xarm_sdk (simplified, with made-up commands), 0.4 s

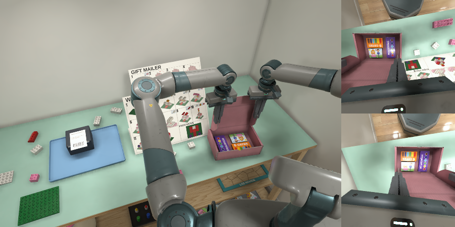R 693 -73 180, 0 0 -100, -16 99 0, 2. L 635 116 178, 0 0 -100, -42 91 0, 2. Base. Camera -167 222 987, 71 10 -70, 13 -99 -1
right.set_servo_cartesian([692.6, -73.4, 179.5, -179.9, 0.0, -170.5])
right.set_gripper_position(13)
left.set_servo_cartesian([635.1, 115.7, 178.2, 179.8, -0.2, -154.9])
left.set_gripper_position(13)
base.move(0.0, 0.0, 0.0)

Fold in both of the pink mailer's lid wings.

right.set_servo_cartesian([698.9, -87.3, 187.4, -180.0, -0.1, -149.7])
right.set_gripper_position(274)
left.set_servo_cartesian([631.9, 130.2, 186.6, 179.9, -0.2, -175.7])
left.set_gripper_position(331)
